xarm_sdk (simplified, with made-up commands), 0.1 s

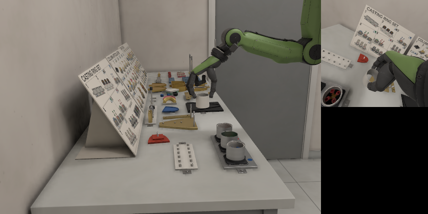R 466 -148 147, 2 12 -99, 99 -16 0, 42, tips 15 17 124, 24 74 126, 6 74 125, -10 42 57. Base. Camera 637 858 406, -2 -96 -28, -100 3 -4
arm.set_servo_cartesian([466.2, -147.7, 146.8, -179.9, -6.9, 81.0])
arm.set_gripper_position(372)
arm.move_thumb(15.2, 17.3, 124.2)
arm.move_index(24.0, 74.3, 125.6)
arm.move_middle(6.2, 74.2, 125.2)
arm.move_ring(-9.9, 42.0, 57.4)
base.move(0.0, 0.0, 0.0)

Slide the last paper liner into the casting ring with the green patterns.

arm.set_servo_cartesian([465.9, -147.2, 147.1, -180.0, -6.9, 80.9])
arm.set_gripper_position(241)
arm.move_thumb(15.3, 24.3, 123.3)
arm.move_index(23.6, 70.7, 125.3)
arm.move_middle(6.1, 71.0, 124.5)
arm.move_ring(-9.9, 42.0, 57.3)
base.move(-23.6, -1.3, 6.7)
